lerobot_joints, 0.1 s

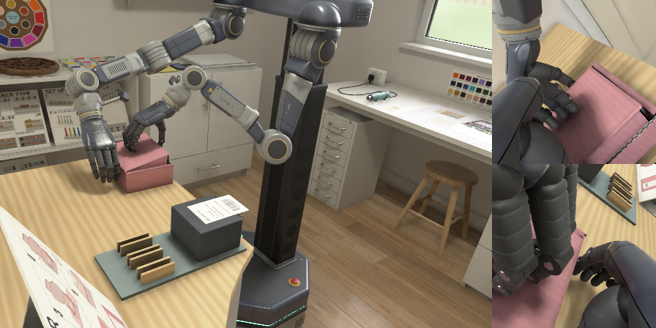R joints -4 71 -59 21 91 -70 -72, 616 35 858, -5 0 -100, 6 100 0, 73, tips 15 3 124, 21 91 126, 4 91 125, -13 92 122, -28 93 108. L joints 0 24 -32 102 0 -84 19, 501 21 903, 8 -1 -100, -96 26 -8, 67, tips 16 -7 124, 21 -88 125, 3 -89 125, -13 -81 122, -27 -84 109. Torso joints 584. Base. Camera 972 1014 1389, -59 -68 -43, -79 61 10
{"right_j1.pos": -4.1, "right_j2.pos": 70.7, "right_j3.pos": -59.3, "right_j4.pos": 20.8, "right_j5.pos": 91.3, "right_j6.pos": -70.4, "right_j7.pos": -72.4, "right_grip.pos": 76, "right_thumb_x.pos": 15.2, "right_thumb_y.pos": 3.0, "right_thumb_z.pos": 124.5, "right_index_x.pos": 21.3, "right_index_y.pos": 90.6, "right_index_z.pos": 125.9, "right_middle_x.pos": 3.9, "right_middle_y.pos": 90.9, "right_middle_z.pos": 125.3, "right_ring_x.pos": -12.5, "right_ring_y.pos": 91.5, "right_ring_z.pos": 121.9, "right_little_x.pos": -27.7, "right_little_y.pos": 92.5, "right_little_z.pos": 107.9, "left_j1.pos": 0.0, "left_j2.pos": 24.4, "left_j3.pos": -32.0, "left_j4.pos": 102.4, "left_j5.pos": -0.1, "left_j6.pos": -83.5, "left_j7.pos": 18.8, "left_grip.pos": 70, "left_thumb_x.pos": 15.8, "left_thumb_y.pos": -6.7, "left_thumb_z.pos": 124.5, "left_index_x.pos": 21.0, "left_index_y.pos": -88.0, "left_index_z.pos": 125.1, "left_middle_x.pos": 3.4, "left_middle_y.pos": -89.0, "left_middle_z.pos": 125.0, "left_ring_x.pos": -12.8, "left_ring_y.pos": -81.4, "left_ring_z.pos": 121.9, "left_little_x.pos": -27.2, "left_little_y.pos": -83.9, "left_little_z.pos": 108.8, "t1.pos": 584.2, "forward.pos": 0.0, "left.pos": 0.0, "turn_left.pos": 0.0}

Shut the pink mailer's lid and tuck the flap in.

{"right_j1.pos": -4.2, "right_j2.pos": 70.7, "right_j3.pos": -59.2, "right_j4.pos": 20.7, "right_j5.pos": 91.3, "right_j6.pos": -70.4, "right_j7.pos": -72.5, "right_grip.pos": 76, "right_thumb_x.pos": 15.4, "right_thumb_y.pos": 3.2, "right_thumb_z.pos": 124.5, "right_index_x.pos": 21.3, "right_index_y.pos": 90.5, "right_index_z.pos": 125.9, "right_middle_x.pos": 3.9, "right_middle_y.pos": 91.1, "right_middle_z.pos": 125.2, "right_ring_x.pos": -12.5, "right_ring_y.pos": 91.7, "right_ring_z.pos": 121.9, "right_little_x.pos": -27.6, "right_little_y.pos": 92.5, "right_little_z.pos": 108.0, "left_j1.pos": -1.7, "left_j2.pos": 29.5, "left_j3.pos": -30.5, "left_j4.pos": 97.3, "left_j5.pos": 4.5, "left_j6.pos": -90.2, "left_j7.pos": 19.1, "left_grip.pos": 57, "left_thumb_x.pos": 15.7, "left_thumb_y.pos": -13.5, "left_thumb_z.pos": 124.5, "left_index_x.pos": 21.0, "left_index_y.pos": -82.4, "left_index_z.pos": 125.1, "left_middle_x.pos": 3.7, "left_middle_y.pos": -85.0, "left_middle_z.pos": 125.1, "left_ring_x.pos": -12.9, "left_ring_y.pos": -81.2, "left_ring_z.pos": 121.9, "left_little_x.pos": -27.2, "left_little_y.pos": -83.9, "left_little_z.pos": 108.8, "t1.pos": 584.0, "forward.pos": 0.0, "left.pos": 0.1, "turn_left.pos": 0.0}
